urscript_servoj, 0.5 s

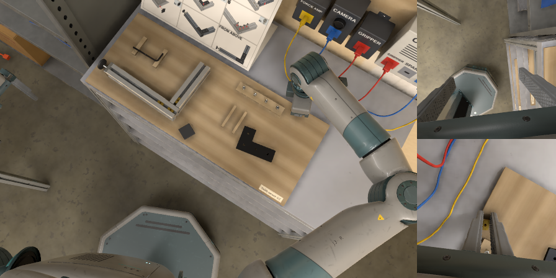R joints 92 55 -97 97 -97 91 -43, 616 -416 873, -1 -18 -98, -100 8 0, 14. L joints 90 64 -62 131 -71 111 -45, 422 331 1040, 0 0 -100, 91 -42 0, 128. Torso joints 640. Base. Camera 240 -182 1867, 24 2 -97, 15 -99 1
servoj([1.6133, 0.9551, -1.7010, 1.6898, -1.6848, 1.5961, -0.7536]) # right
rq_move(227) # right
servoj([1.5704, 1.1186, -1.0822, 2.2804, -1.2381, 1.9352, -0.7859]) # left
rq_move(0) # left
set_torso([0.640])
set_base([0.000, 0.000, 0.0000])

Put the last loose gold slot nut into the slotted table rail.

servoj([1.6634, 0.9068, -1.6619, 1.6796, -1.6309, 1.6456, -0.8462]) # right
rq_move(255) # right
servoj([1.5699, 1.1190, -1.0823, 2.2797, -1.2386, 1.9351, -0.7871]) # left
set_base([0.000, 0.000, 0.0004])
